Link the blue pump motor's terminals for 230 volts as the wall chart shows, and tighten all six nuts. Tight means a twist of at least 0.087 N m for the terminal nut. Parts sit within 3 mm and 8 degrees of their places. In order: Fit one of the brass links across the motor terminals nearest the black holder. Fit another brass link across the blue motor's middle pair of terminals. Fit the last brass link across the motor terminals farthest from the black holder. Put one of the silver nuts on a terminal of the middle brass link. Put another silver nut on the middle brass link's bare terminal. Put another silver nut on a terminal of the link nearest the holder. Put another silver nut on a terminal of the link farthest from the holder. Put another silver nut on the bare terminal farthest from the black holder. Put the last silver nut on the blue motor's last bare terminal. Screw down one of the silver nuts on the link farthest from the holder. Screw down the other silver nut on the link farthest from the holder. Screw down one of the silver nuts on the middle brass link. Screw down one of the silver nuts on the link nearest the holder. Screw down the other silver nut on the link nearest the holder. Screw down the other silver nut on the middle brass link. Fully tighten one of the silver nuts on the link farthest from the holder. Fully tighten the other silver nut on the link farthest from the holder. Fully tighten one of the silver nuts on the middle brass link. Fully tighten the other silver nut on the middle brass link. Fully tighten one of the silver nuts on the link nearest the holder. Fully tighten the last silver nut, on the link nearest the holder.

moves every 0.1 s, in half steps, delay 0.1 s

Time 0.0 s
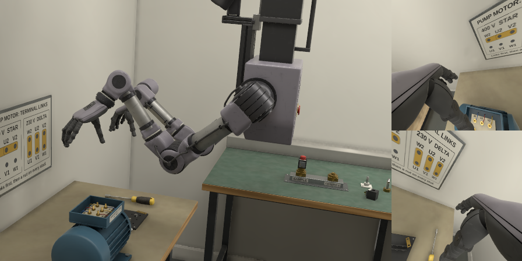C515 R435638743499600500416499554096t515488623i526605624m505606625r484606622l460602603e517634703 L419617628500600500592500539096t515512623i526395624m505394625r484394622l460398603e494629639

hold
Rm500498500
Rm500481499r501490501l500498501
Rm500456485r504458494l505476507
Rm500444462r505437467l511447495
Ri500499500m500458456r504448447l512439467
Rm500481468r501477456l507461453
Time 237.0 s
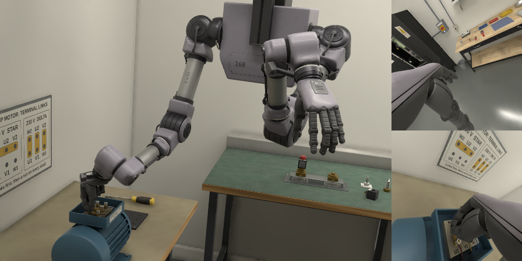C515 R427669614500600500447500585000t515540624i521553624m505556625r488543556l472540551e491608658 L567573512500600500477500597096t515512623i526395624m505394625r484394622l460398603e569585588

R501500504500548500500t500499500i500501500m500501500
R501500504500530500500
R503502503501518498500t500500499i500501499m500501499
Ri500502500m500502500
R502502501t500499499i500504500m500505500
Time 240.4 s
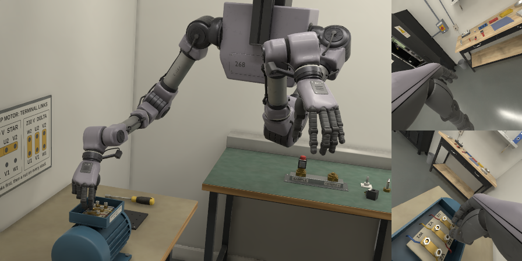C515 R427667617499600501501501400013t515533625i522561625m505561626r489541566l473538559e469599706 L567573512500600500477500597096t515512623i526395624m505394625r484394622l460398603e569585587

R497496497499398496500
R498496495499398496500
R499498496499404497500
R501498496501412498500
R503500499503428499500
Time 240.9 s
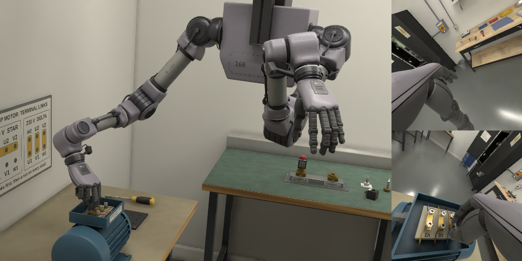C515 R426667616499600499581500442013t515533625i522561625m505561626r489541566l473538559e459597684 L567573512500600500477500597096t515512623i526395624m505394625r484394622l460398603e569585588

R503504499503446497500
R500506500503460499500
R500508500503472499500
R500510500503482499500t500503500i500497500m500496500
R501506498500492500500t500505500i499494500m500494500
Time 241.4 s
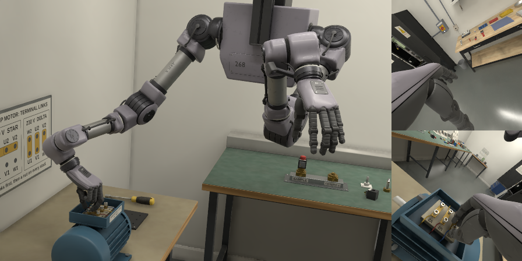C515 R427668616500600500599500486013t515533625i522561625m505561626r489541566l473538559e459595665 L567573512500600500477500597096t515512623i526395624m505394625r484394622l460398603e569585588

R501504498t500505500m500494500
Rt500505500i499494500m500494500
R500500500t500501499i500495499m500498499
R499500502500502500500t501508497i500496498m500496497r500500499
R499500502500506500500t502515494i499493497m500493496r500500497l500500498
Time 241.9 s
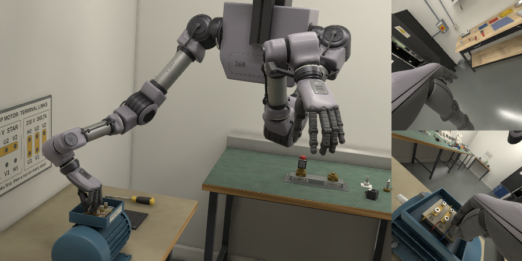C515 R427669616500600500599500490004t515537625i521555626m505556627r489541566l473538559e460595663 L567573512500600500477500597096t515512623i526395624m505394625r484394622l460398603e569585587

R499500502500512500500i500495497
R499500502500522500500i500494498r500500497l500500497
R501500503500538500500t502515494i499493497m500492496r500500497
R501498504500556500500t502517494l500500498
R501500504500574500500t502519493i499491496m500490495r500500497l500500498
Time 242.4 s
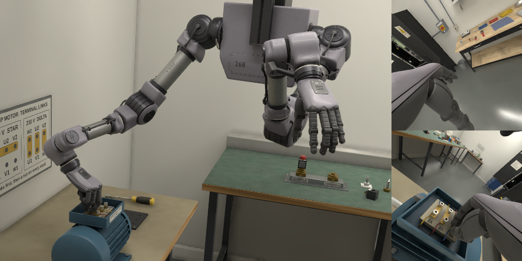C515 R427669616500600500596500472001t515539624i521554625m505555625r489541562l473538556e459596669 L567572512500600500477500597096t515512623i526395624m505394625r484394622l460398603e569585587

R501500504500586500500l500500498
R503500503500590500500t502518493r500501497l500501498
R503500503500596500500r500501497l500501498
R504500501498598499500
R504500501498594499500r500501498l500501498
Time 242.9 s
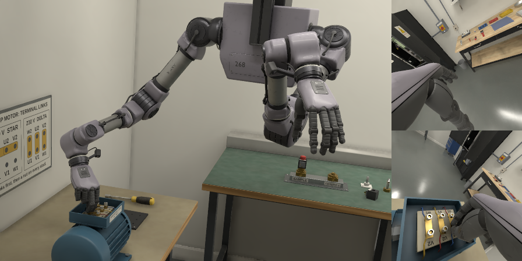C515 R427669616500600501549501413000t515540624i521555625m505556625r488541558l473539553e462598695 L567573512500600500477500597096t515512623i526395624m505394625r484394622l460398603e569585587

R504500501497596501500
R503500499499598502500
R503500499499596502500
R503500499499594502500
R501500498499594502500
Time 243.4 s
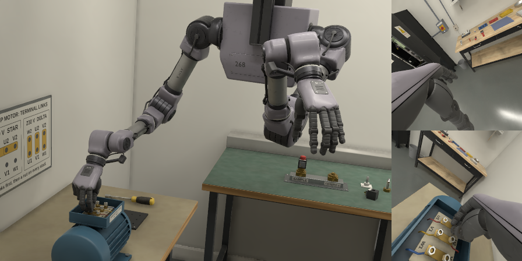C515 R428669616501600500463501407000t515540624i521555625m505555625r488542556l472540551e479604705 L568573512500600500477500597096t515512623i526395624m505394625r484394622l460398603e569585587

R501500498500596500500
R499498497502598501500
R499498497501598503500
R498500499501596503500
R496500499502596501500
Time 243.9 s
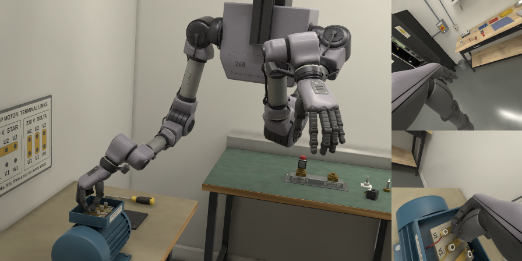C515 R428669615501600499405501470000t515540624i521555625m505555625r488542556l472540551e496612691 L568573512500600500477500597096t515512623i526395624m505394625r484394622l460398603e569585588

R496498499502594501500
R496498499502594501500
R496498501502594501500
R496498501502592501500
R497498503500590500500
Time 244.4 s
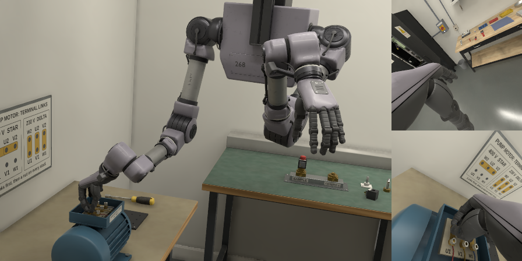C515 R427669615500600500416500555000t515540624i521555625m505555625r488542556l472540551e496611667 L568573512500600500477500597096t515512623i526395624m505394625r484394622l460398603e569585588

R497498503500580500500t501511496i500494498m500494497
R496498505502564501500t500502500i500499500m500499500
R498498506503548499500t500500499i500501500m500501500
R501500504501534498500t500500499
R501502504498522499500t501501499i500502500m500501499
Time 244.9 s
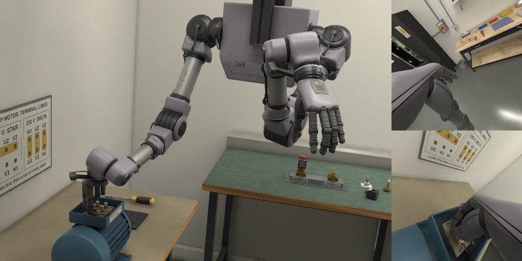C515 R426669615500600500468500595003t514537625i521555625m505555626r488542556l472540551e486605652 L567572512500600500477500597096t515512623i526395624m505394625r484394622l460398603e569585588

Rt501501500i500502500m500502500
Rt501499500i500505500m500506500
Rt501499499i500503500m500507501
Rm500507501
Rm500507502
